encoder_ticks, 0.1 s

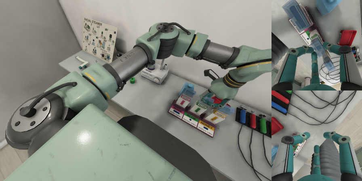R joints 95 71 -89 111 -125 116 -1, 423 -401 199, 0 0 -100, -100 -4 0, 44, tips 0 -30 147, 26 15 147, -26 15 147. L joints 95 -4 -95 78 -120 103 51, 496 -110 175, 7 0 -100, 100 2 7, 23, tips 0 28 146, 8 -13 141, -8 -13 141. Torso joints 425. Base. Camera 87 39 601, 48 34 -81, 58 -82 0
3125,2860,1040,3312,621,3367,2038,44,0,-30,147,26,15,147,-26,15,147,3130,2005,968,2935,677,3218,2628,23,0,28,146,8,-13,141,-8,-13,141,425,0,0,2048

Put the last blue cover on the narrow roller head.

3125,2861,1041,3314,621,3367,2039,44,0,-30,147,26,15,146,-27,16,146,3158,2025,980,2971,691,3238,2633,38,0,32,146,21,-15,145,-21,-15,145,426,0,0,2048
